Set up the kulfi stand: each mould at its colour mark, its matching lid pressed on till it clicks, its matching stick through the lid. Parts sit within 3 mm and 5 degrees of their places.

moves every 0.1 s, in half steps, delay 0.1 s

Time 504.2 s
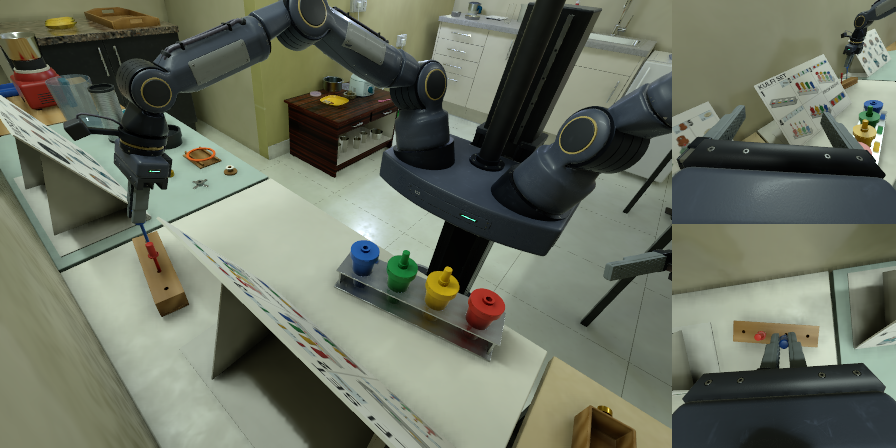C540 R416595364474593474429500571012e486522433 L588563300402507479483535592110e652491352

R579464498500488500500
R599474495500484500500
R612480493500480500500e535438534
R614484494500478500500e533448530
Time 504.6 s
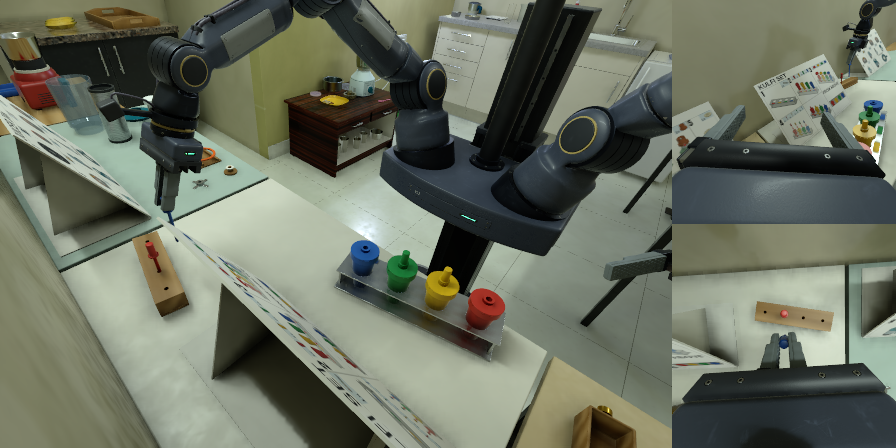C540 R435588362476593471422500562012e493508439 L588563300402507479483535592110e652491352

R615486493500478500500e535454526
R612486493500478500500
R611488494502476499500
R612488493502476499500
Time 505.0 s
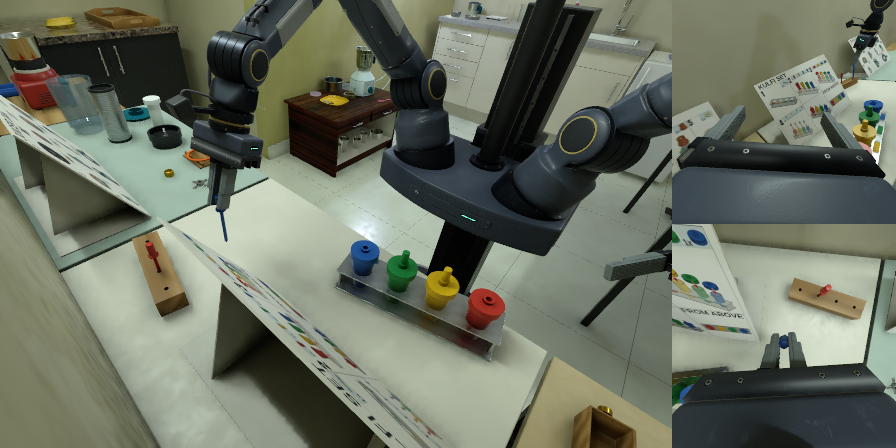C540 R460586361481593467412499548012e501498445 L588563300402507479483535592110e652491352

R612488493499478498500
R615488493499476498500
R614488494502476499500
R611488494502478499500
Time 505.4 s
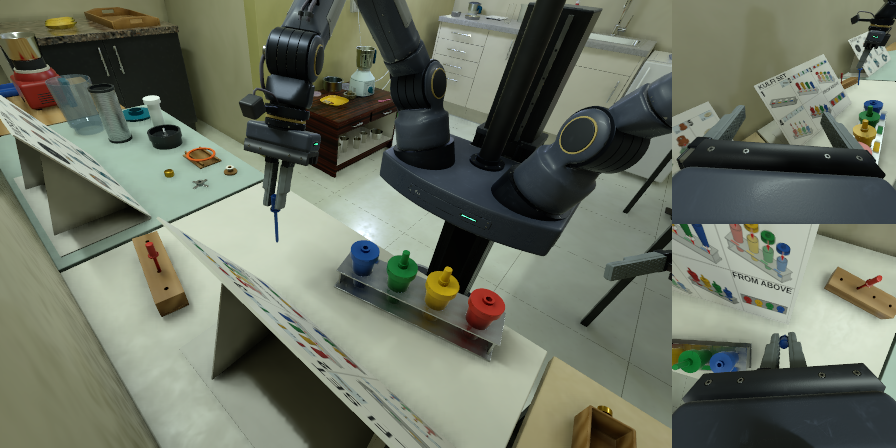C540 R481584360487593465406499534012e507493447 L588563300402507479483535592110e652491352

R612490493500482500500
R612490496500482500500
R609492495500484500500
R599492495499488498500
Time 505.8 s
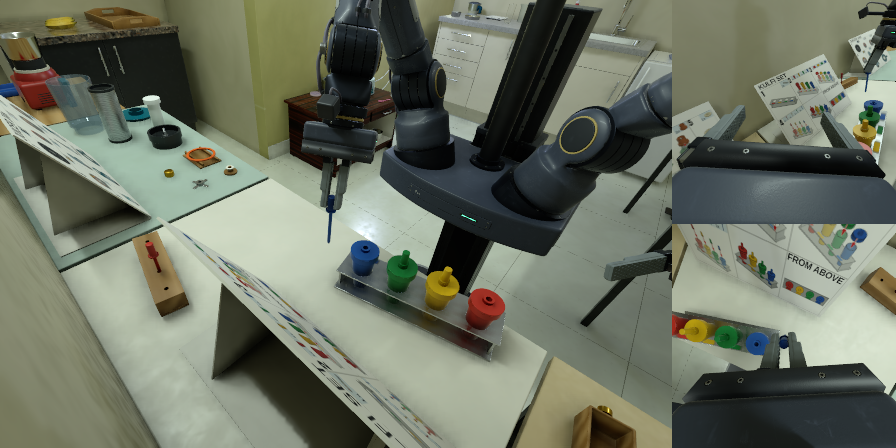C540 R508582358492593464402499519012e515488448 L588563300402507479483535592110e652491352

R578494497499492498500
R549496498
R526500501
hold
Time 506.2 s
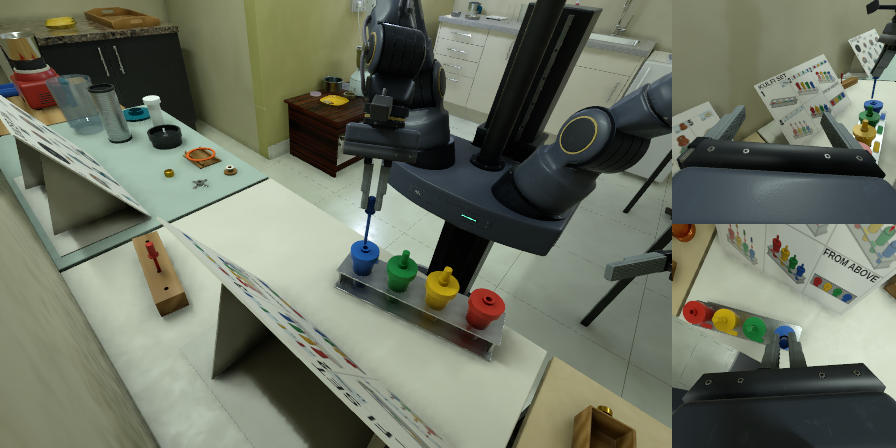C540 R520581357493593463401499516012e519486446 L588563300402507479483535592110e652491352

hold
hold
hold
R498510504503500500500
R496522505507500500500
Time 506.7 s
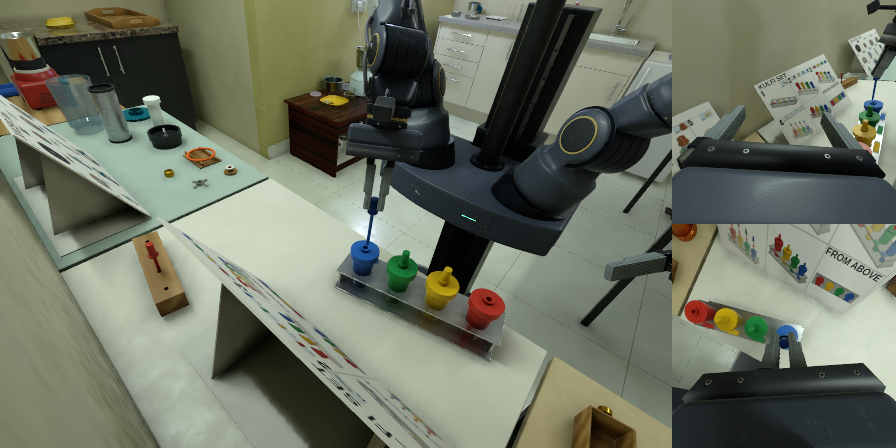C540 R520581357494593463401500516012e518486446 L588563300402507479483535592110e652491352

R496528505
R498532504
R501544504
R501554502
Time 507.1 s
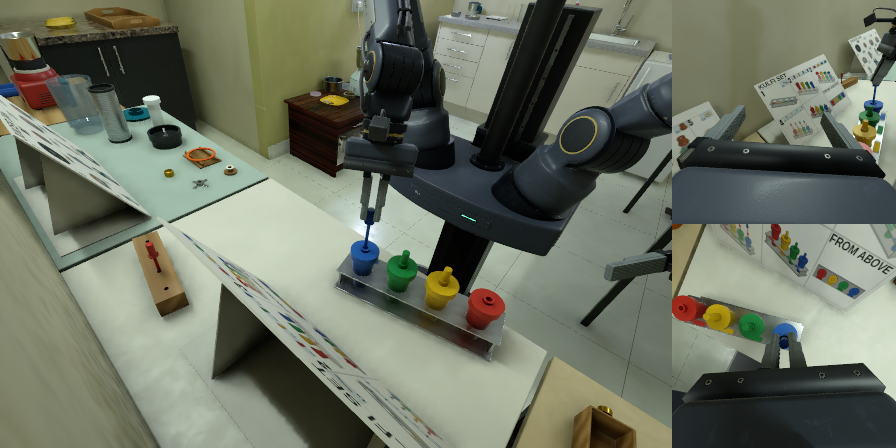C540 R520590358494594466401499516012e517489441 L588563300402507479483535592110e652491352

R501558502
R500550503
R501538504
R501526504
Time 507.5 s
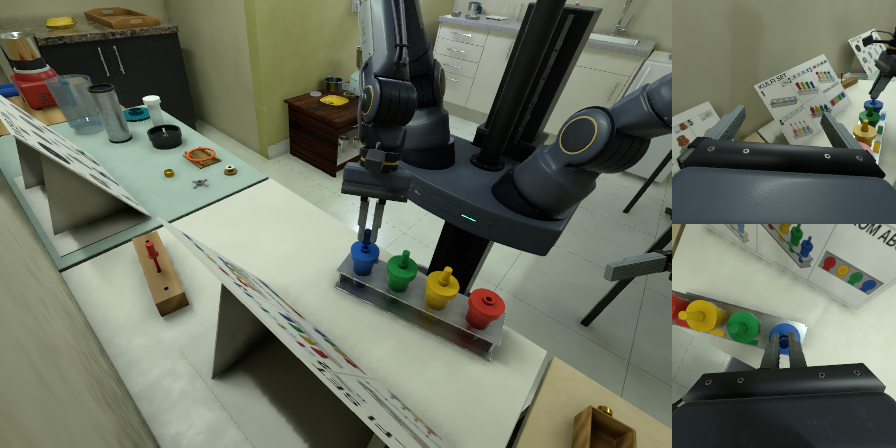C540 R520600358494594466401499516012e516491435 L588563300402507479483535592110e652491352

R500514503
hold
hold
hold
hold
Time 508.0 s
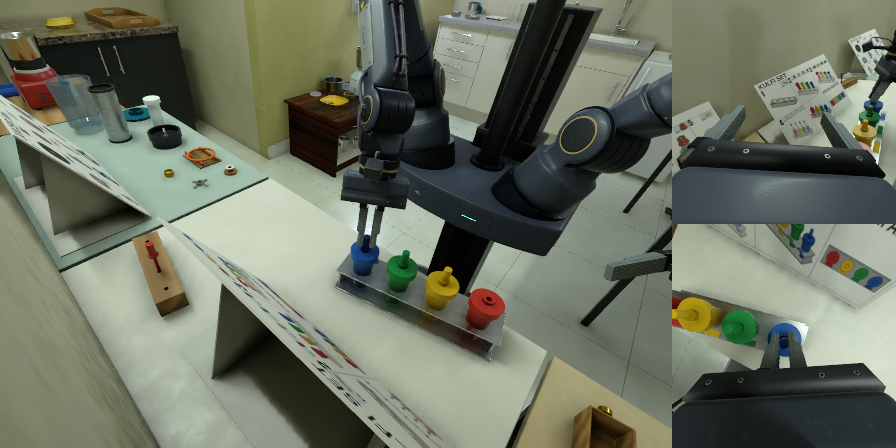C540 R520603358494594466401499516012e517492433 L588563300402507479483535592110e652491352

hold
hold
hold
R500500503500500500512
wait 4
R500498503
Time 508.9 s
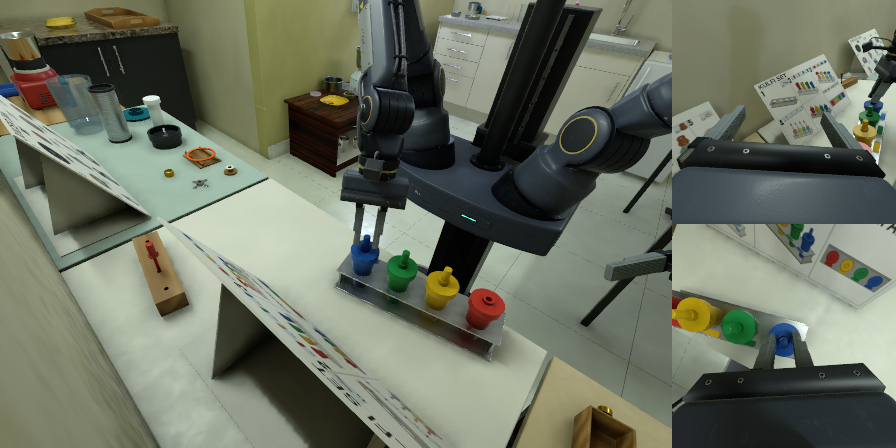C540 R520603358494594466401499516024e517492432 L588563300402507479483535592110e652491352

R500488503
R500468503
R491454502500500500508
R476456501500504500500
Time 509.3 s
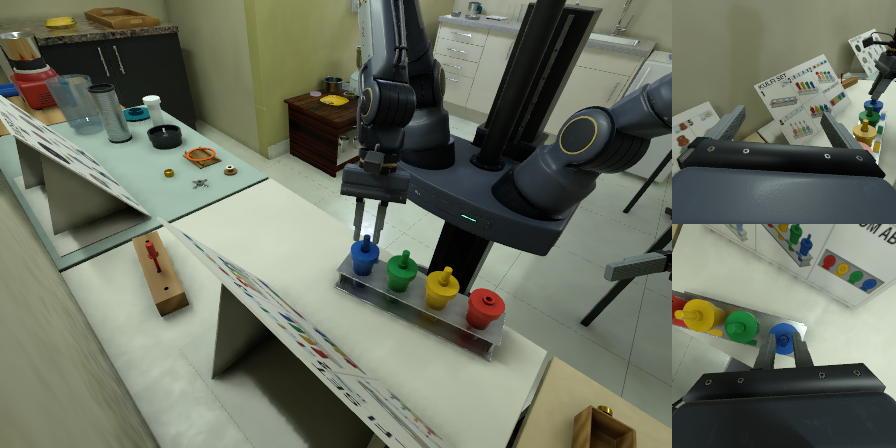C540 R519597358494594466401499516024e516490437 L588563300402507479483535592110e652491352

R448468501497508500500
R422482499497512500500
R402492499500514500500
R392498499498518501500e462522506
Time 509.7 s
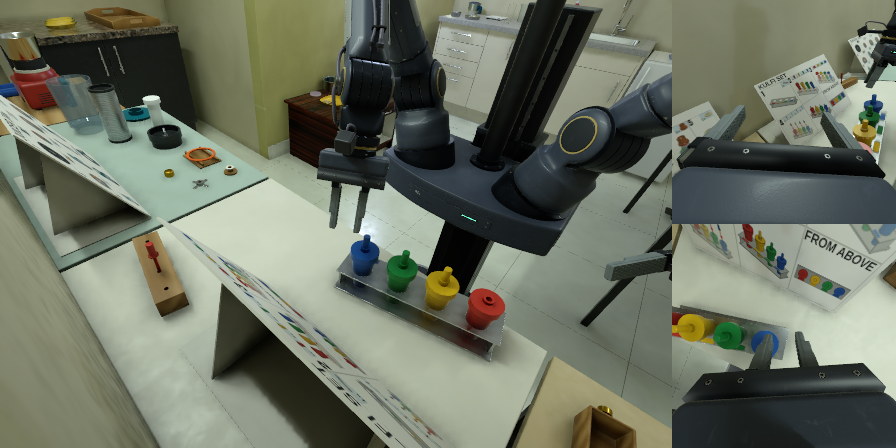C540 R506593357492594466403500523032e514491440 L588563300402507479483535592110e652491352

R393500498498520501500
R394502499498520501500
R392504499498520501500
R394506499498520501500
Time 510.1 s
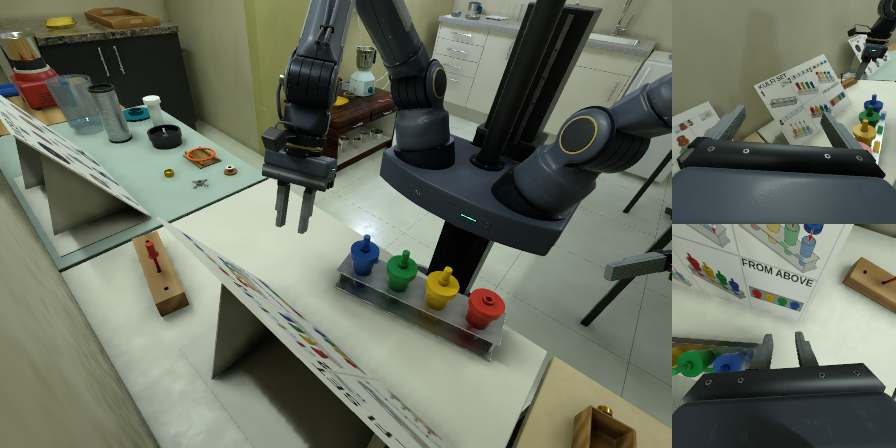C540 R480593356486593467408500538032e504497440 L588563300402507479483535592110e652491352

R394506499497522502500
R394506499497522502500
R392506499498520501500
R396504498498518501500
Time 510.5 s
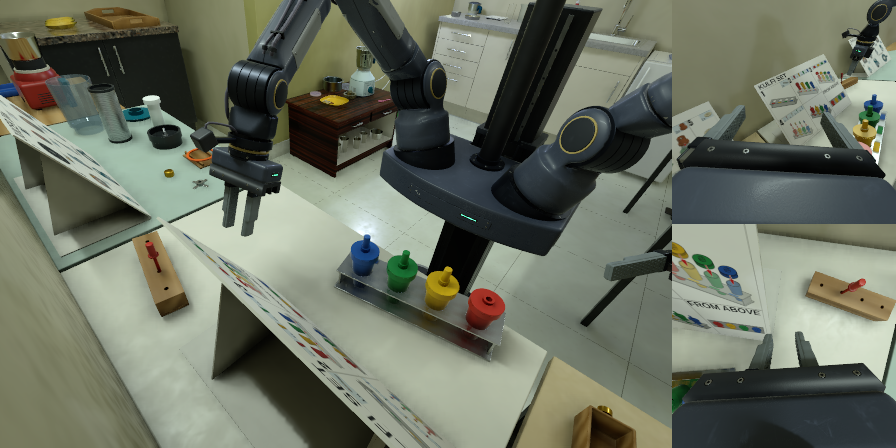C540 R457595355480593468415500552032e498504437 L588563300402507479483535592110e652491352

R392504496497518502500
R393506498497518502500
R399506499498516501500
R400506497498512501500
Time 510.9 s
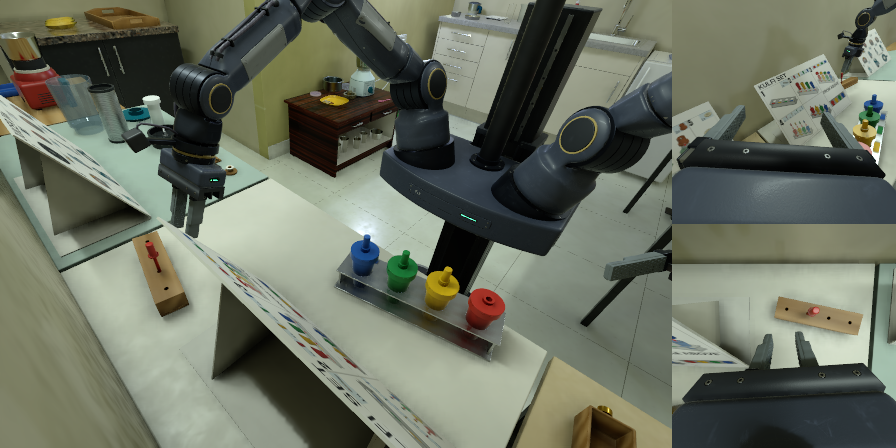C540 R434596354476592470422500563032e490515432 L588563300402507479483535592110e652491352

R420506497500508503500
R444504499
R468500501498502501500
R486498501
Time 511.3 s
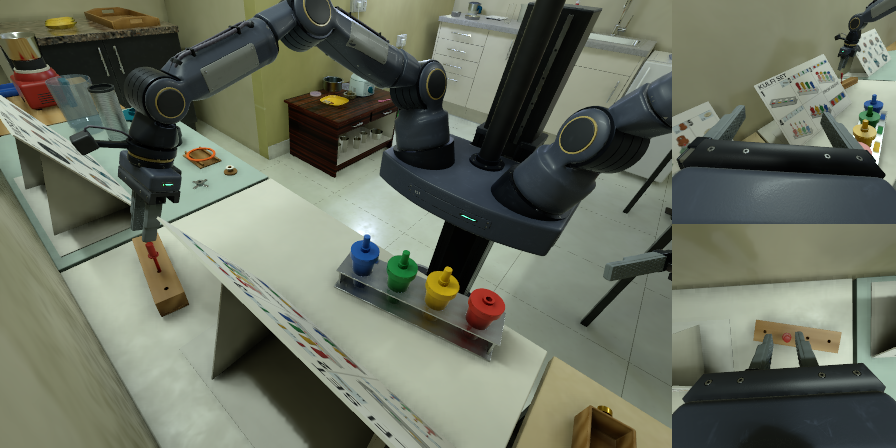C540 R421598353474592471424500566032e486525428 L588563300402507479483535592110e652491352

hold
hold
hold
hold
hold
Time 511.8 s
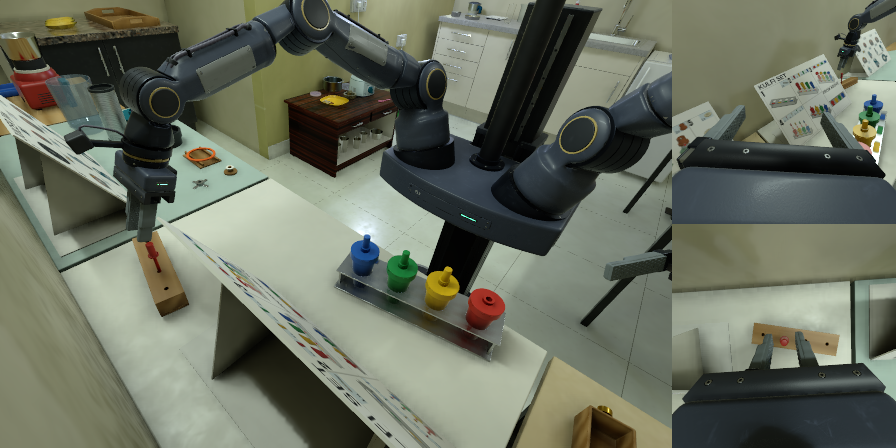C540 R420598353474592470425500566032e486526428 L588563300402507479483535592110e652491352

R504498502
hold
hold
hold
R502512503500502500500
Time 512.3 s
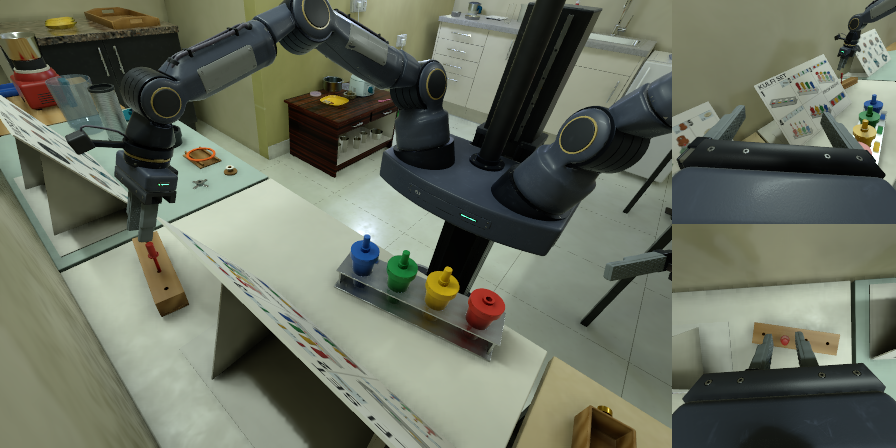C540 R420598353474592470425500566032e486525428 L588563300402507479483535592110e652491352

R505528504
R504540505
R502542503502500499489
R501534502
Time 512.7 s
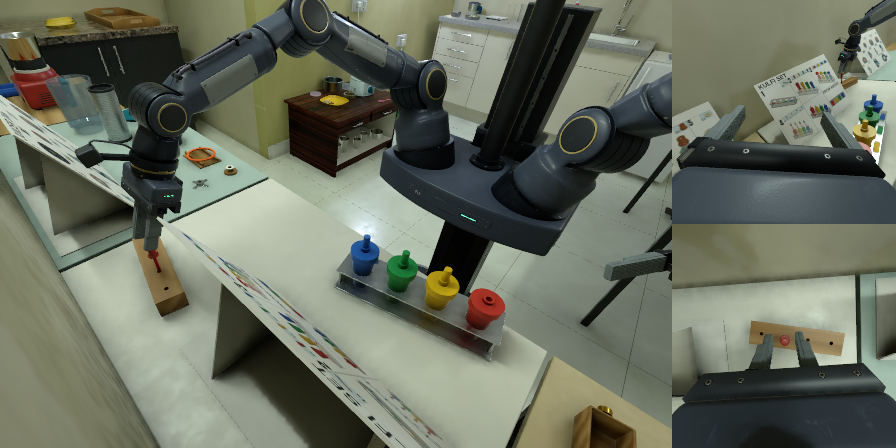C540 R421605354474592471425500566032e485528427 L588563300402507479483535592110e652491352

R501524502
R502514503
hold
hold
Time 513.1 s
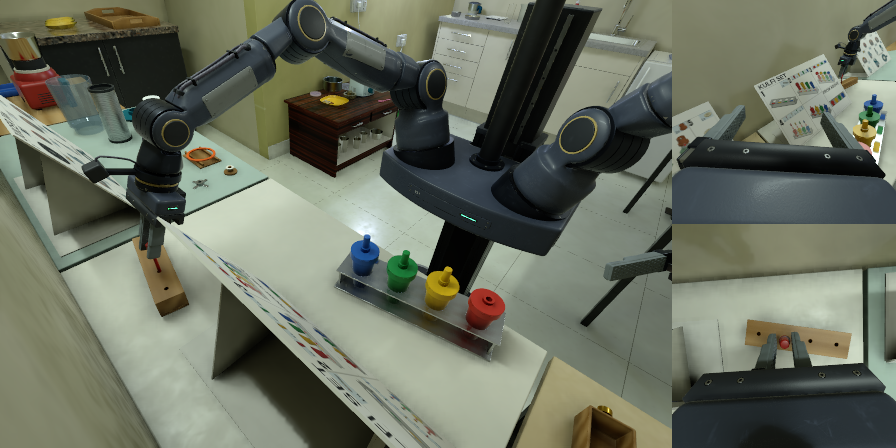C540 R421609354474592472425500566021e485530427 L588563300402507479483535592110e652491352

R501498502498500501479
hold
hold
hold
hold
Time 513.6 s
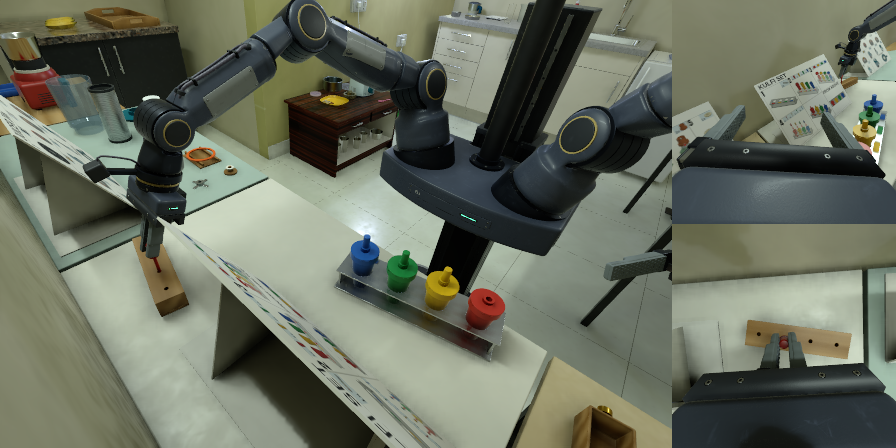C540 R421609354474592471425500566012e485529427 L588563300402507479483535592110e652491352

hold
R501478502
R501456502
R501438502
R504434502
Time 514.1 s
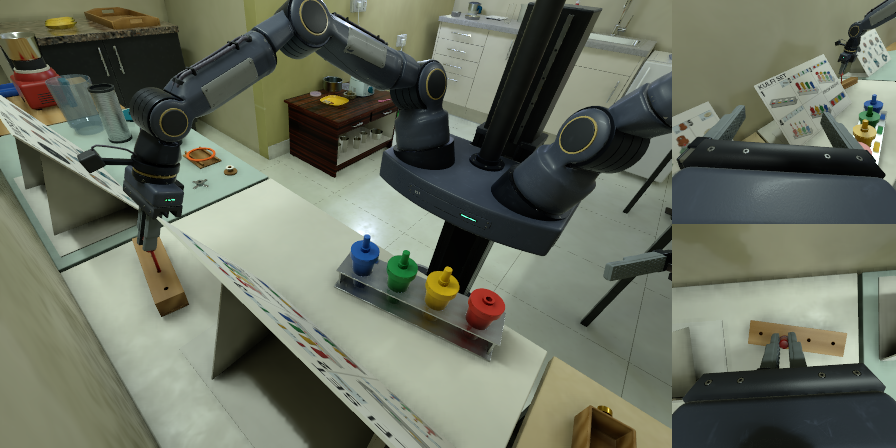C540 R421601354474592471425500566012e486526428 L588563300402507479483535592110e652491352

R520442500500496500500
R542450496500494500500
R572462493500488500500e521450522
R598472491500484500500e526444525
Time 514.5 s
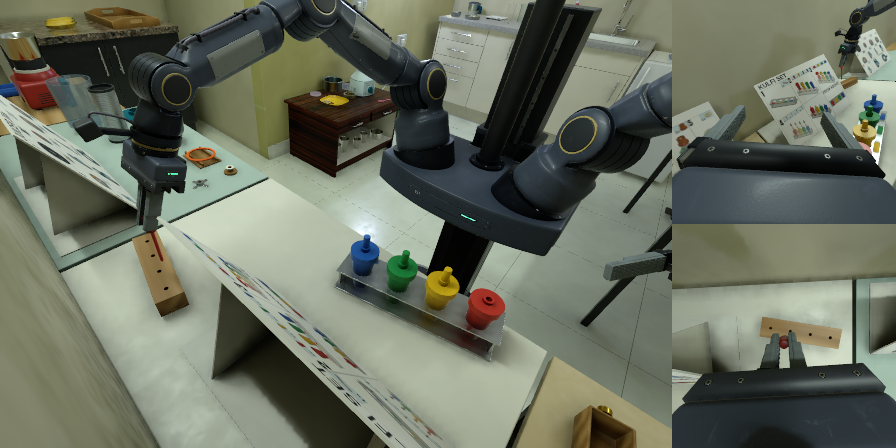C540 R430591353475592470422500563012e490516431 L588563300402507479483535592110e652491352

R608478491502482499500
R609480488502480499500
R610482487499478498500
R608482487499478498500
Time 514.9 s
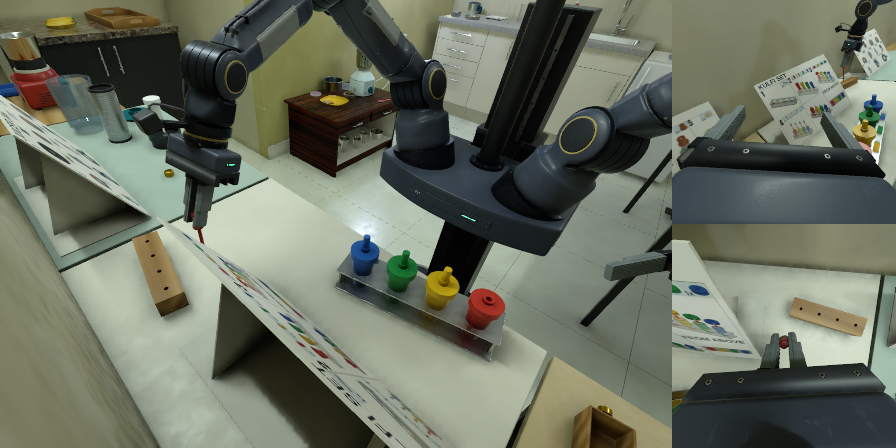C540 R453587350480592466414499550012e497505436 L588563300402507479483535592110e652491352

R605484486500478500500
R605486483502476499500
R608486481500474497500
R610486480499474498500
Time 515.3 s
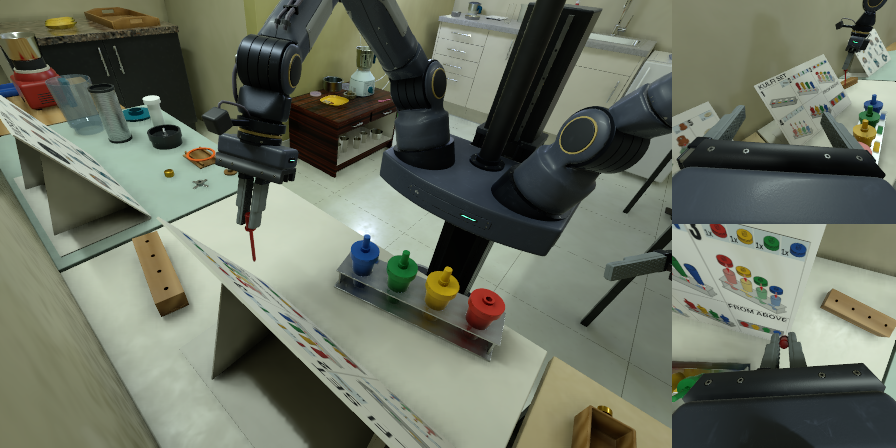C540 R476584346487592464406500534012e503499437 L588563300402507479483535592110e652491352

R607488479500474500500
R609488478500474500500
R608490477500474500500
R609490478499474498500
